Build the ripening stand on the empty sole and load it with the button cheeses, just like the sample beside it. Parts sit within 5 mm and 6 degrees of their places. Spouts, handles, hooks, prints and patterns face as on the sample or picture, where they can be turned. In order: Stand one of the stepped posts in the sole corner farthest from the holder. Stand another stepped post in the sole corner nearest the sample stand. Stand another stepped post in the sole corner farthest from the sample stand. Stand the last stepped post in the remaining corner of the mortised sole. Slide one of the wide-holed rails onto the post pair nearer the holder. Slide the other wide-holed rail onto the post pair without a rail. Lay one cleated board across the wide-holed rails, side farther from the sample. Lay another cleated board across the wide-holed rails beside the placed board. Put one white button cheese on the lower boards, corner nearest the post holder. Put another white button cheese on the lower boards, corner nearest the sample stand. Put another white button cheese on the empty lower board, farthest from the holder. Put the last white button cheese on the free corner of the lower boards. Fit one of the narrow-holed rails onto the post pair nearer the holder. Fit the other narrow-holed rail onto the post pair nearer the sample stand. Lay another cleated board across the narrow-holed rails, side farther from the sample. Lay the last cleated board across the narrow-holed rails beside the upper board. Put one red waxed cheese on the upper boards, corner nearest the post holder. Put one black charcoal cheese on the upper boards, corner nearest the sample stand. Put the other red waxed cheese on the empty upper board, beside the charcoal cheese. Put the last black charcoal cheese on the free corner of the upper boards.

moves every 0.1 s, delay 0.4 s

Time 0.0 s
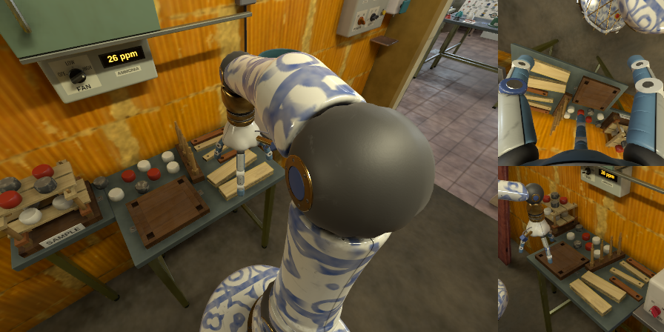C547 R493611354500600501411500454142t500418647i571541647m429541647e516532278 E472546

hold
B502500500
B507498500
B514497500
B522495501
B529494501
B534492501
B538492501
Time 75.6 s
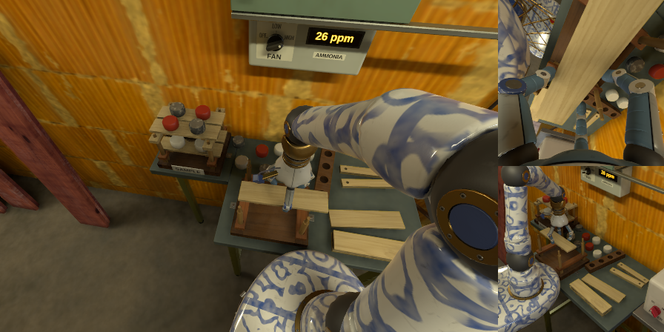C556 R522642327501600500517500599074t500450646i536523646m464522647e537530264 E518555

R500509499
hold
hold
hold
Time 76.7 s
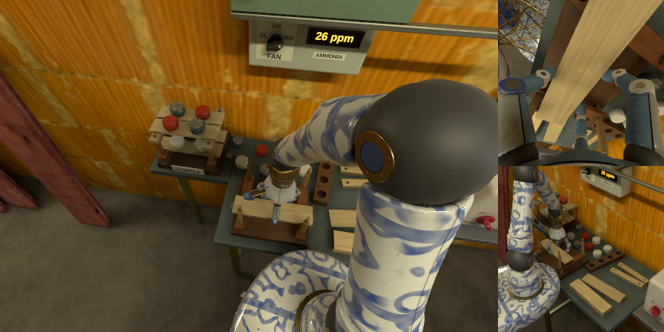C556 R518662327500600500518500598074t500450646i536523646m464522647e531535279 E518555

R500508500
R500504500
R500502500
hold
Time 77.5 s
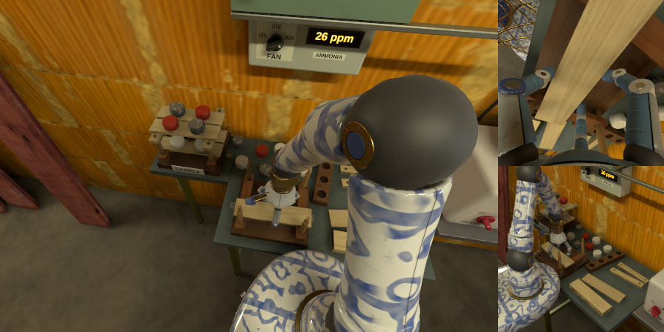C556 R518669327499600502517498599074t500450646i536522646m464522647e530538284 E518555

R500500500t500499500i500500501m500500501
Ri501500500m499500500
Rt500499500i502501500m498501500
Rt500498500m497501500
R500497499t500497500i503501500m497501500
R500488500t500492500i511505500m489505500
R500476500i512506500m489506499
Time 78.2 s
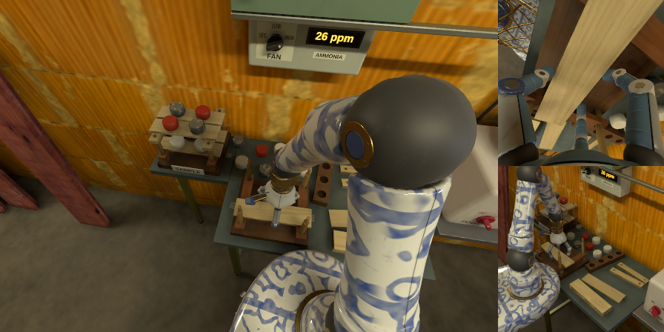C556 R518669327499600502517498599076t500448646i537523647m463522647e530538284 E518555

R502462500t500497500
R505452500t500501500
R514448501i502500500
R524452501499499500500m499500500
R537463501499498500500
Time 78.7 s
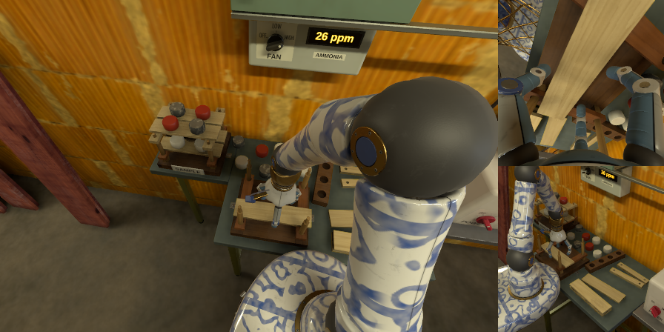C556 R518664327499600502517498599095t500441646i546527647m454527647e531536279 E518555

R547475501499498499500
R554489501499497499500
R556501500499497499500
R556511500499497499500
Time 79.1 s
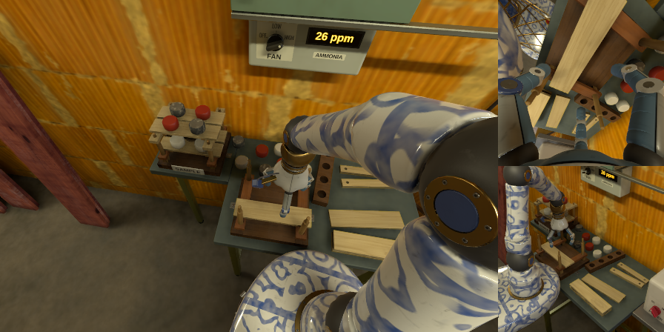C556 R524643327499600503516498599100t500441646i550529647m450529646e537530263 E518555

R555517501
R553523501500498499500
R551527500500497499500
R550531500500497499500
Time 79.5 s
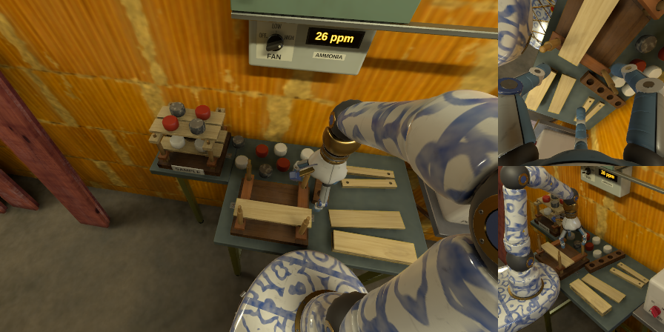C556 R546637327499600502512499599101t500442646i551529647m450529646e542529259 E518555

R548534500500498499500e513513539
R545538500500498499500e517517540
R541540500
R536544499500499499500
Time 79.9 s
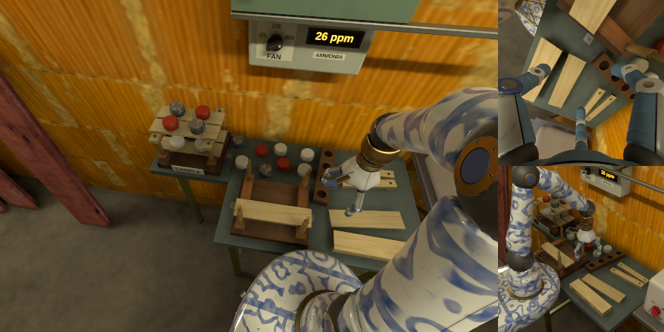C556 R568646327499600501509499600101t500442646i551529647m450529646e545532269 E518555

R528543500500498499500
R517535500
R508524499
R503513499
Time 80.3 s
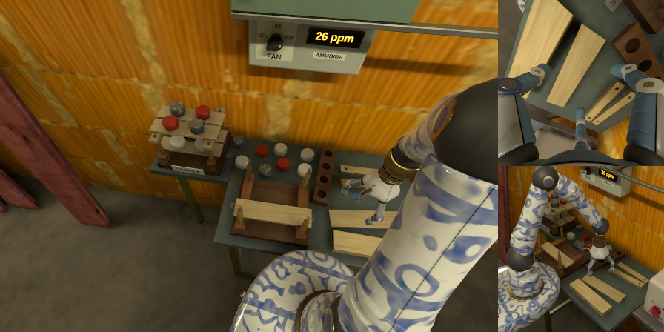C556 R585660327499600500506500600101t500442646i551529647m450529646e553539285 E518555

R501506500
hold
R500501500
hold
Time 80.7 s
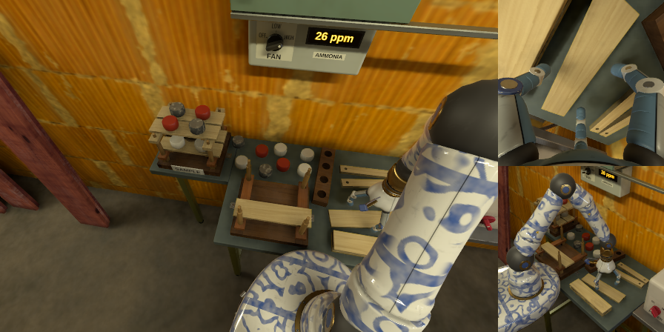C556 R595675326499600500504501600101t500442646i551529647m450529646e562547295 E518555

hold
hold
R499505500
R499511501
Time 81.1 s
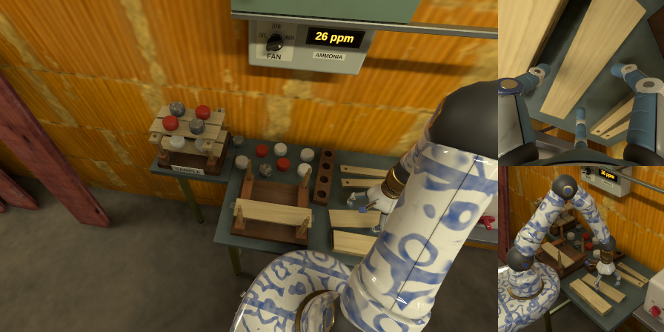C556 R595678327500600500504500600101t500442646i551529647m450529646e563548296 E518555

R500513501
R500510500
R500505499
hold
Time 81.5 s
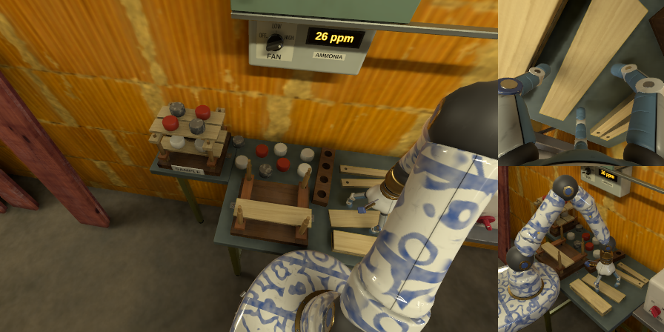C556 R595679327500600500504500600101t500442646i551529647m450529646e564548296 E518555

hold
hold
R500500500t500506500i496498500m505497500
Rt500511500i491495500m510494500
